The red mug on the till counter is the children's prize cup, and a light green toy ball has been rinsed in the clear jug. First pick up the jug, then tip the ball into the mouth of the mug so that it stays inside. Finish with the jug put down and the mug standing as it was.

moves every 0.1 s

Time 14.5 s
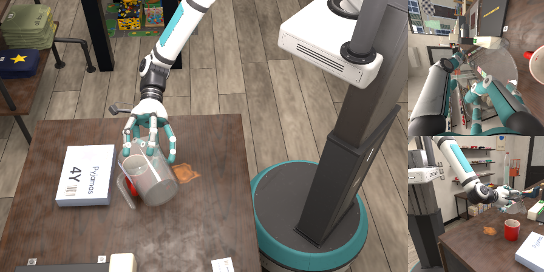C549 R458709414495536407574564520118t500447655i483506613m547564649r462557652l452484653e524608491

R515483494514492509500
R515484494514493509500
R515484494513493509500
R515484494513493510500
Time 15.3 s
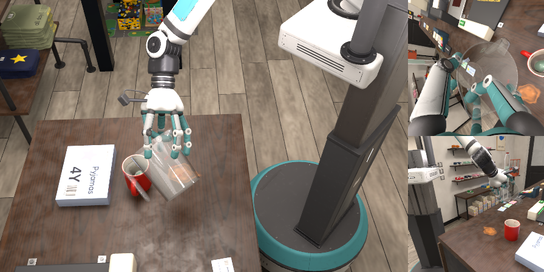C549 R470698409496570429544565561118t500447655i483506613m547564649r462557652l452484653e541584485

R515488495511493512500
R515489495511493512500
R515489495511493512500
R516490495511492513500
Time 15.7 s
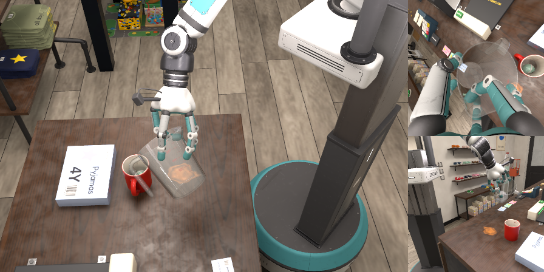C549 R476694407488580441525560576118t500447655i483506613m547564649r462557652l452484653e550576483

R517492495510492513500
R518492496509492513500
R518493496509492513500
R519495497509492513500
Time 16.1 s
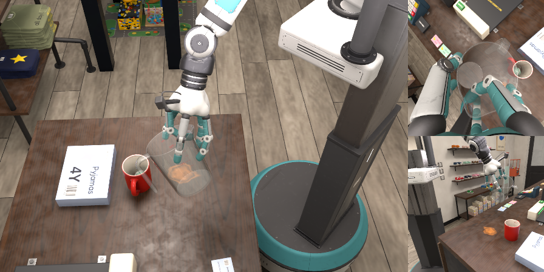C549 R483691405478585451503550586118t500447655i483506613m547564649r462557652l452484653e559570481

R520497497508491514500
R521499497507491514500
R522502498507491514500
R522505498507490514500
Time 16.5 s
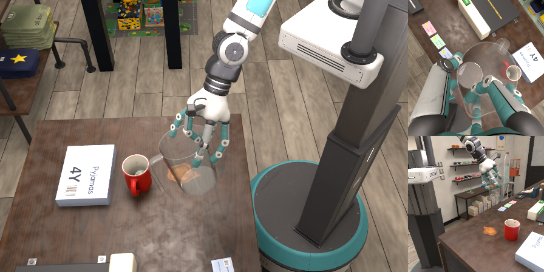C549 R492691403466584457481538590118t500447655i483506613m547564649r462557652l452484653e566566480

R524512497506489513500
R524520497504489512500
R524529497503489510500
R524537496502488508500
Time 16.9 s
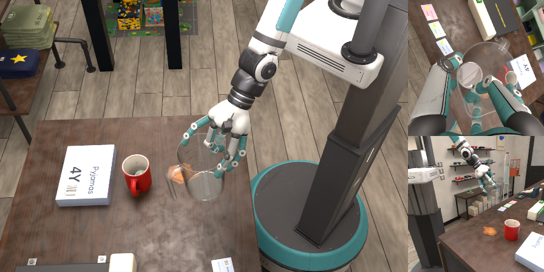C549 R502700401458580457460526588118t500447655i483506613m547564649r462556652l452484653e569568474

R523542498501489505500
R521543499500491503500
R519539501500493501500
R517534502500494500500
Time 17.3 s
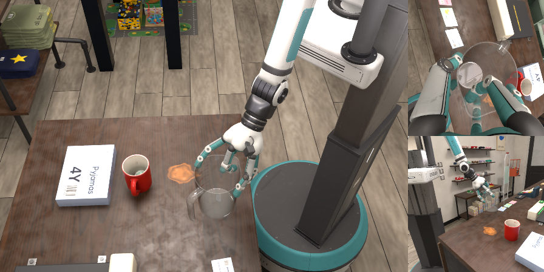C549 R511719400460578452446522581118t500447655i483506613m547564649r462556652l452484653e564578465

R511528502499496500500
R504522502
R501517502
R500514502
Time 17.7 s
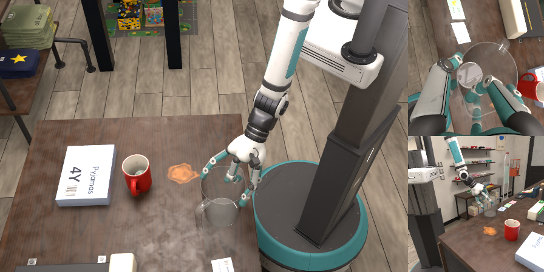C549 R514730400462578450443523579118t500447655i483506613m547564649r462556652l452484653e560585459

R500510501
R500506501
R501502501
hold
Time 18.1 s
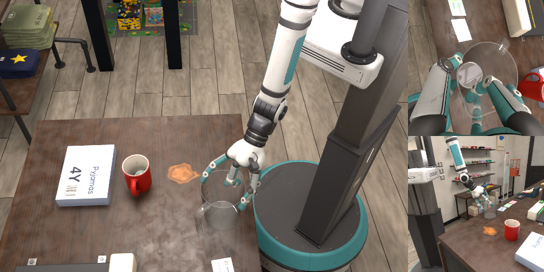C549 R514733400462578450443523579118t500447655i483506613m547564649r462557652l452484653e559588458

hold
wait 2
Rt500489498i505498508m499499502r499502501l484495499
Rt500474496i508497511m497495503r500500501l485495499
Ri509497511m496495503r501498502l484495499
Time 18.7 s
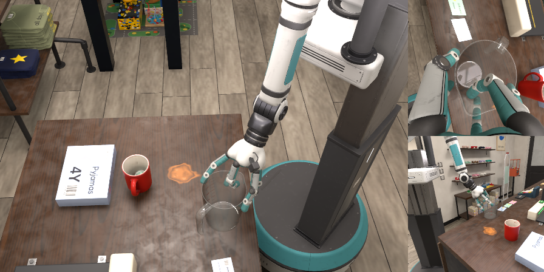C549 R514733400462578450443523579128t500431653i488504621m546563651r462557653l441481652e559588458

Rt500475494i509497511m497496503r499502501l491497500
R500500501t500481494i510497511m500500501r497504500l496499501
Ri511497510m507510497r490512497l491497499
Ri511497509m509512494r490512495l490497498
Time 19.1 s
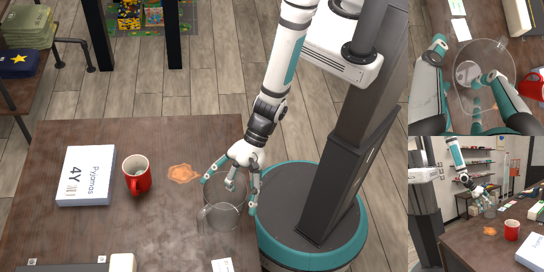C549 R514734400462578450443523579151t500408646i499500633m548566651r456564652l432478652e558588458

Rt500494498i512496509m507510495r490512495l489496497
Rt500494498i512496508r493507496l488496496
Rt500497499i513496508m502502498l488496496
Rt500502500i513496507m500500499
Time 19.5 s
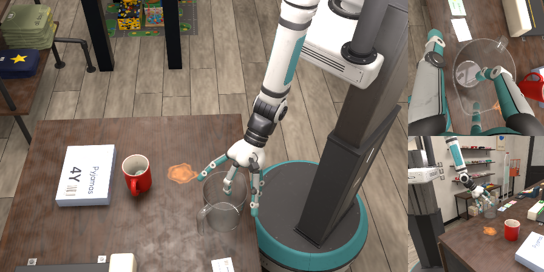C549 R514734400462578450443523579158t500403645i513496643m553573647r448573648l418473648e558588458

Rt500505502i513495507r499500499
Rt500504501i514495506r499500499
Rt500503501i514495505
R500499502i515495504
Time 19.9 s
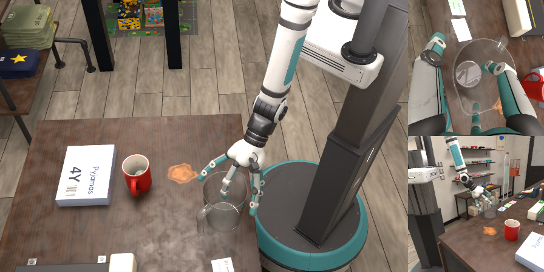C549 R514734400462578450443523579158t500408646i529490650m553572647r447572647l415472647e558588458

Rt500502500i515495503
R500499502i515495503
Ri515495502
Rt500501500i515495501
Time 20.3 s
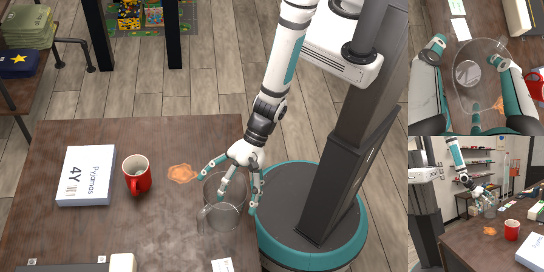C549 R514734401462578450443523579158t500410646i547485653m553572647r447573647l415472647e558588458

Ri516495500
R502494503t500507500i530490493m496495500r504495500l506502499
R505483507t500503500i529491493m498498500r502498500l503501499
R507473510t500498501i525492494m501502500r499501500l498500500
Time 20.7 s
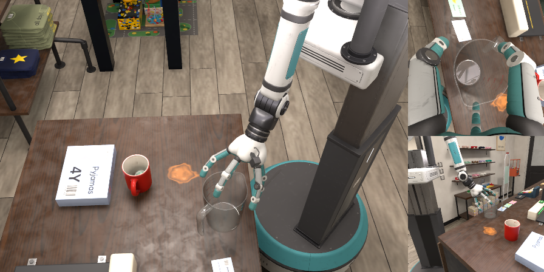C549 R515729402462578450443523579155t500414646i576475649m550569647r450569647l419474647e560585459

R509466512t500495500l495498499
R510462513t500497500l497499500
R511460514
R511461514
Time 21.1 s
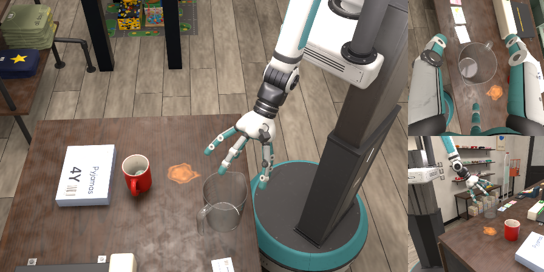C549 R519712408462578450443523579158t500410647i586472647m553573647r447573647l414472647e568571469

R510465512501500500500
R508471510
R506477508
R504485505
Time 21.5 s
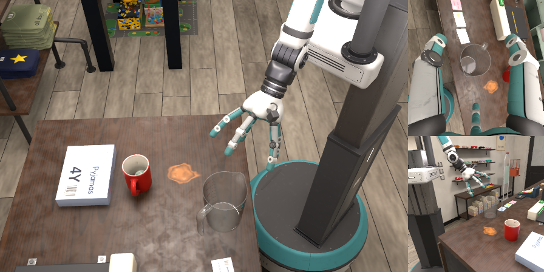C549 R523700412462578451443522579158t500410647i586472647m553573647r447573647l415472647e576562480

R502493503
hold
hold
hold
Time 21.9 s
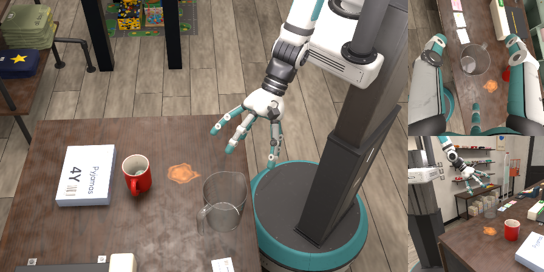C549 R523700412462578451443522579158t500410647i586472647m553573647r447573647l415472647e577561481

hold
hold
hold
hold
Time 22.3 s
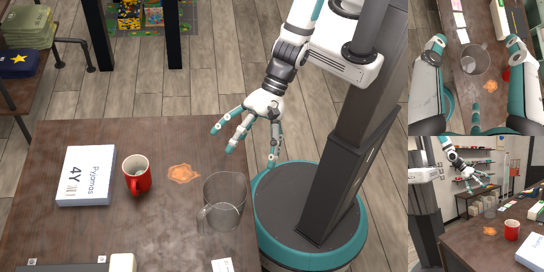C549 R523700412462578451443522579158t500410647i586472647m553573647r447573647l415472647e577561481

done
